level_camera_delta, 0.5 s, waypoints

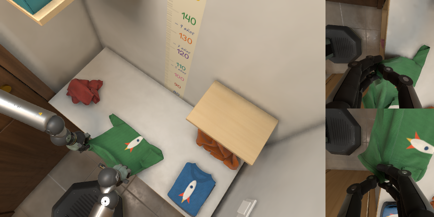R -185 1073 56, 7 99 9, 45 -12 89, 0, tips 0 -4 142, 23 2 144, 0 12 148, -23 1 144. L -391 1073 215, 8 99 9, 62 -12 78, 0, tips 0 4 142, 23 -3 144, 0 -13 148, -23 -3 144. Base. Camera 1176, 1 94 35, 100 -1 0

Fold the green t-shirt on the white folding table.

R492519489497500502500t500506497i500501500m500489496 L492519489497500502500t500494497i500500500m500511496r500501500 B500500500
